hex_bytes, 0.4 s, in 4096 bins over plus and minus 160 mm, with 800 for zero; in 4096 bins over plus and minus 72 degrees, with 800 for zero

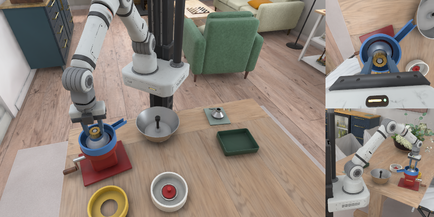R -250 553 505, 0 100 0, 98 0 20, 40. Base. Camera 756, 0 66 75, 100 0 0

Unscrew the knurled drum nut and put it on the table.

8008018008058032C2FE2800800800
